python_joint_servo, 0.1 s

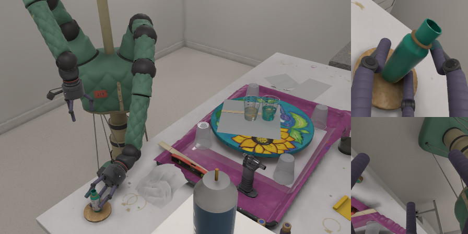R joints -11 24 21 111 -36 34 -97, 440 -101 1044, 0 0 -100, -65 -76 0, 100. L joints 5 85 18 42 130 43 70, 823 -9 912, 82 -54 -18, -15 -51 85, 55. Torso joints 371. Camera 1641 244 1804, -83 5 -56, 8 100 -3
right.servo_j([-0.190, 0.412, 0.365, 1.930, -0.631, 0.599, -1.693])
right.gripper.move(0.100)
left.servo_j([0.093, 1.490, 0.306, 0.732, 2.270, 0.748, 1.219])
left.gripper.move(0.055)
torso.move(0.371)

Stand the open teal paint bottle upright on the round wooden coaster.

left.servo_j([0.110, 1.347, 0.398, 0.858, 2.308, 0.804, 1.147])
left.gripper.move(0.078)
